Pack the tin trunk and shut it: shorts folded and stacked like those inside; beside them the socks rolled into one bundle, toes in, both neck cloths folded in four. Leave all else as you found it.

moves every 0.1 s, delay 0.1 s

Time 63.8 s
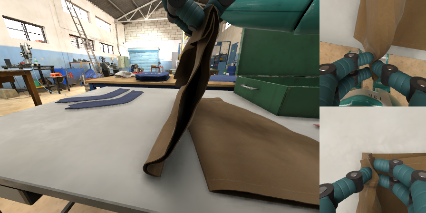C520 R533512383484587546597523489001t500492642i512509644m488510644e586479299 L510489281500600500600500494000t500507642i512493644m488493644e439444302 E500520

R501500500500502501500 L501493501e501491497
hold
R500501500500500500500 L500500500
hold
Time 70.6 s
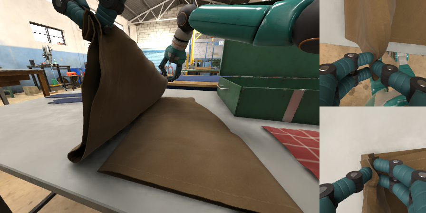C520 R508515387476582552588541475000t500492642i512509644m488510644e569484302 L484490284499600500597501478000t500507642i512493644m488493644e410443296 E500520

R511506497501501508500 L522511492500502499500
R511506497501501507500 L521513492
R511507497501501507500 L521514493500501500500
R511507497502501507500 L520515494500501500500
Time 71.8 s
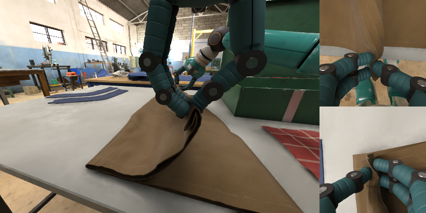C520 R521524383456571555573564476000t500492642i512509644m488510644e589498292 L508511275500600500596500471000t500507642i512493644m488493644e438453304 E500520

R507508498501499503500 L511517496
R505506499500500502500 L508512497500501500500
R502503500 L504506498
R501501500
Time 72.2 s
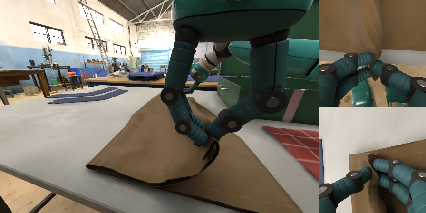C520 R523527382453569555571567477000t500492642i512509644m488509644e592501289 L513517274500600500595500469000t500507642i512493644m488493644e444457304 E500520

hold
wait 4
R501501500 L502502500
R501502500499500499500 L505505500
R502503500499500498500 L508508500
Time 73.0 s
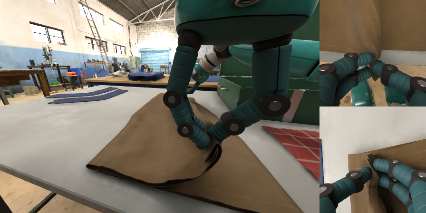C520 R524528382453569555571567477000t500492642i512509644m488509644e592501289 L514518274500600500595500469000t500507642i512493644m488493644e445457304 E500520

R503503501499500497500 L509510500
R504504501499500496500 L510511500
R504504500499500496500 L510511499
R503504500499500497500 L510511499
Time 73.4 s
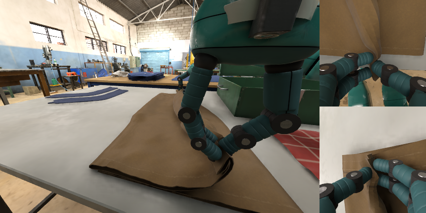C520 R525530382456572553574562476000t500492642i512509644m488509644e591500290 L518522274500600500595500469000t500507642i512493644m488493644e449460304 E500520

R503504501499500497500 L510511500
R503504501499500496500 L510511500
R503504500498500495500 L510511500
R503505500498500495500 L510512499
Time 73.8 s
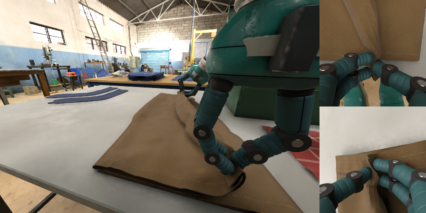C520 R527531383460576552578558475000t500492642i512509644m488509644e591499291 L522527273500600500595500470000t500507642i512493644m488493644e453463304 E500520

R503505501498500495500 L509512499
R503504501498500494500 L509512500
R502503500498500494500 L508512500
R502504500499500496500 L506510499
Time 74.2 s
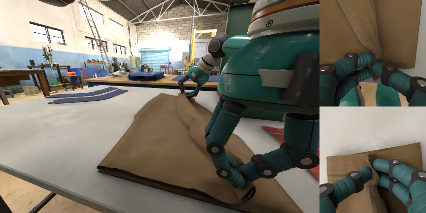C520 R528533383467580550582550474000t500492642i512509644m488510644e589498292 L526532273500600500595500469000t500507642i512493644m488493644e457466303 E500520

R502503501499500497500 L505507499
Ri500483492
L501501500
hold
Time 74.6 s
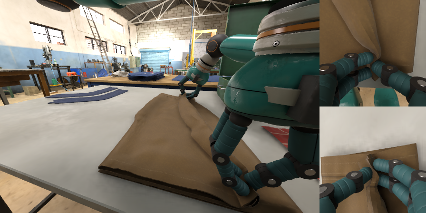C520 R529534383470582549584547473000t500492642i512509644m488510644e588497293 L528535273500600500595500469000t500507642i512493644m488493644e459468303 E500520

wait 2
R500499500500500499500t500520489i500485493m500484493 L501500500t500481489i500516492m500516492
R501499500499500498500t500517492i500487495m500486495 L502500500t500486493i500512495m500511495
R501499500499500497500t500515493i500489496m500488495 L502500499t500488494i500510496m500509496
R501499499499500497500t500510495i500492497m500491496 L502501499t500492497i500506498m500506498
Rt500499500i500501500m500501500 L502501499t500502500i500498500m500498500
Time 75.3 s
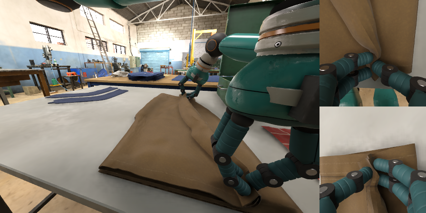C520 R529534383472583548585544473001t500492643i512509645m488510645e587496294 L528535273500600500595500469000t500507642i512492645m488493644e460468302 E500520

R501498500499500498500t500491502i500507501m500507501 L502501499t500509503i500493502m500493502
R502498500499500497500t500490503i500508502m500507502 L502500499t500510503i500492502m500492502
R501498500499500497500t500487502i500510501m500510501 L502500500t500511502i500491501m500491501
R502500499499500497500t500493501i500506501m500506501 L502500500t500505500i500495500
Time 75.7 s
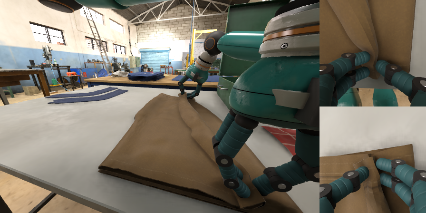C520 R530533383475585547587541472013t500485645i512514646m488515646e587495294 L529535273500600500595500469010t500514645i512487646m488487646e461468302 E500520

R501500499499500496500t500495500i500505500m500505500 L502501499t500504500i500495500m500495500
R501500500499500495500i500504500 Lt500503500i500496500m500496500
R501500500497500492500 L502501500t500504500i500496500m500496500
R501501499496500489500t500499500m500501500 L503501500i500497500
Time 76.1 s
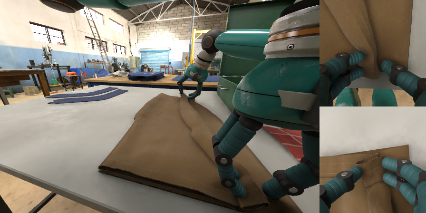C520 R530533382480587546589535471027t500477646i512521646m488522647e585493296 L530536272500600500595500469023t500521645i512480647m488480646e461469302 E500520

R500502499496500487500t500499500m500501500 L505501498
R500503500496500487500t500499500i500501500m500501500 L507501497
R501503500496500487500t500499500m500501500 L508501497
R501503499496500488500 L509501498
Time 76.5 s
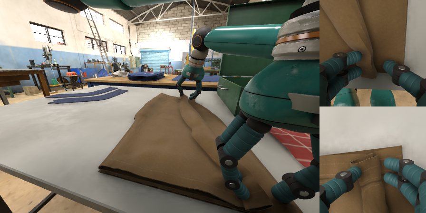C520 R531534382496591541594517470030t500476646i512523646m488523647e578489299 L532536272500600500595500469029t500523645i512478647m488478646e464469301 E500520

R502502498496500489500 L509500498
R505501498497500491500e490491504 L509500497
R508501498498500494500e498494502 L508500497
R510501497499501497500e505498500 L508501497
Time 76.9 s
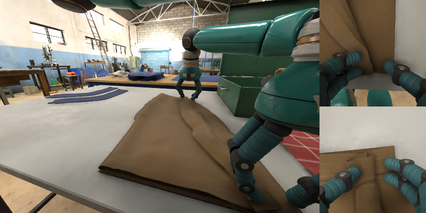C520 R533535381511593536595500470031t500475646i512524646m488523647e572486301 L536536271500600500595500469029t500523645i512477647m488478646e467469300 E500520

R511501497499501498500 L509501497
R510500497499500498500 L509500497
R510501497499500498500 L509500497
R510501496500500498500 L508500498
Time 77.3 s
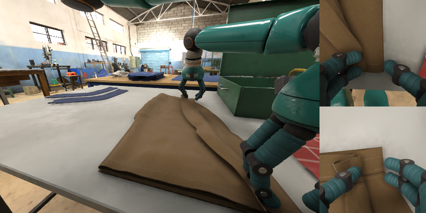C520 R537535380515593534595496469031t500475646i512524646m488523647e574485301 L539536269500600500595500469029t500523645i512477647m488478646e471469299 E500520

R510501496500500498500 L508500497
R510501497499500498500 L509501497
R511500497499500497500 L509501498
R510500497 L508500497
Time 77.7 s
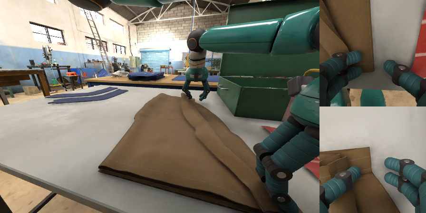C520 R542536379518592534595493469031t500475646i512524646m488523647e577485300 L543536268500600500595500470029t500523645i512477647m488478646e474470297 E500520

R508501497499500498500 L507500498
R506500498 L505500499
hold
R501500500
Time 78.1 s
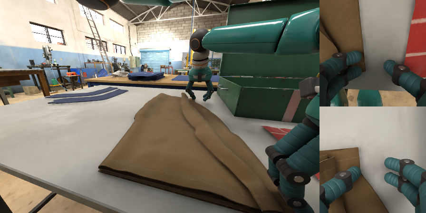C520 R545536377521592533595490469031t500475646i512524646m488523647e579485300 L546537267500600500595500469029t500523645i512477647m488478646e477470296 E500520

L500500500
hold
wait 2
R499494499501500501500 L499492501
R499487497501500503500 L497484503
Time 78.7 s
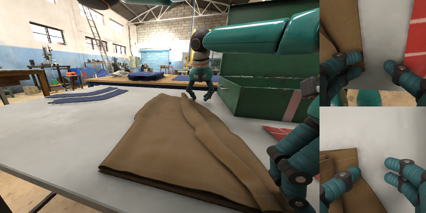C520 R545536377521592533595490469031t500475646i512524646m488523647e580485300 L546536267500600500595500469029t500523645i512477647m488478646e477470296 E500520

R499479495501500504500 L492478508
R497475493502500505500 L486475512500501500500
R496475489501499505500 L482476517500505500500
R495477485499499505500e513491497 L480478519500509500500
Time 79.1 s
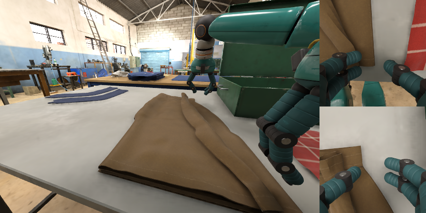C520 R544526375514593535595497469031t500475646i512524646m488523647e584483299 L542526271500600500595500468029t500524645i512477647m488478646e473465298 E500520

R495478484498498503500e509489499 L478482521500510501500
R495478484497497501500 L476484523499510501500
R493480482496497500500 L475486524499510500500
R493481481495497500500 L474487525500510500500
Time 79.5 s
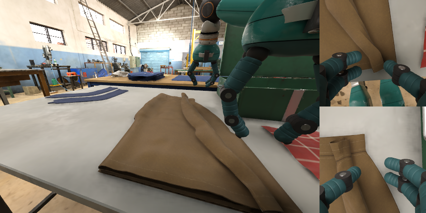C520 R542517368510594532596499473031t500475646i512524646m488523647e588480298 L532519281500600500589500454029t500524645i512477647m488478646e462460302 E500520

R493481479495497501500 L473488525500510500500
R493482479495498501500 L475488524499510501500
R494486483496498500500 L480490520500508501500
R496490487497498500500 L485493515500506500500
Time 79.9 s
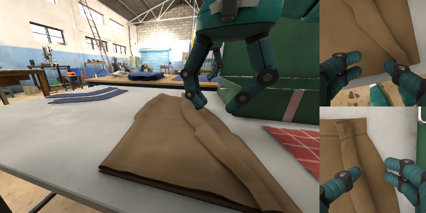C520 R539509359508596526597498476031t500475646i512524646m488523647e589477298 L521514292500600500581500442029t500524645i512477647m488478646e449458304 E500520

R498495493 L492497507
hold
L500500500
hold
Rt500499500i500501500m500501500 L499500501500501500500t500502500i500499500m500499500
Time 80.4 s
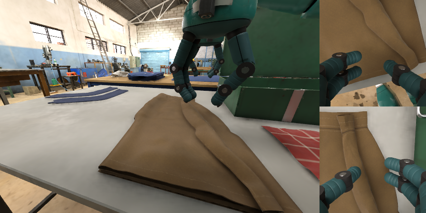C520 R538507356508597525597498477031t500475646i512524646m488523647e589476298 L518512294500600500579500439029t500524645i512477647m488478646e444458304 E500520

R499501503501501499500 L495500503500504500500
R498502506501501498500t500498500i500502500m500503500 L490501506500507500500t500503500i500497500m500497500
R496503510502501497500t500498500m500502500 L483501510500511500500
R496504513503502496500t500497500i500503500m500503500 L478501513500514500500t500503500i500496500m500496500
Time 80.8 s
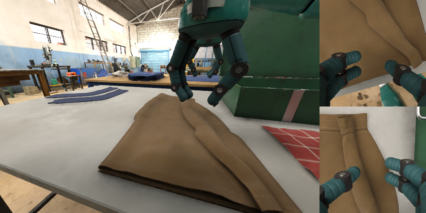C520 R538508357510596525597497477033t500474646i512525647m488525647e588476299 L516513296500600500575500434032t500525645i512476647m488476646e442458304 E500520

R495506513503502495500 L476501514499516500500
R495507511503502495500t500497500i500503500m500503500 L476502514499516501500t500503500i500497500m500496500e476499498
R495508511503502496500 L476502515500516501500
R494509511503501496500t500497500i500503500m500503500 L476501515500516500500t500504500i500497500m500497500
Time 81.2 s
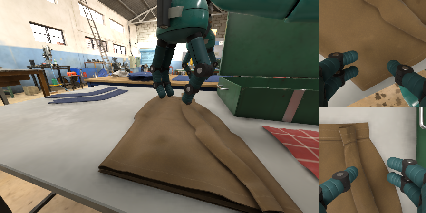C520 R536510363517594529596491474039t500471646i512527647m488528647e582475301 L506513302500600500559500419039t500528645i512472647m488472646e432459304 E500520

R494509511503500496500t500498500 L476502514499516500500t500503500
R494508511502500496500t500497500i500503500m500503500 L475502514500516500500t500504500i500496500m500497500
R495508511502500496500t500498500 L476501514500516500500t500502500
R494509511503500496500t500497500i500503500m500503500 L477502515500516500500t500503500i500496500m500496500
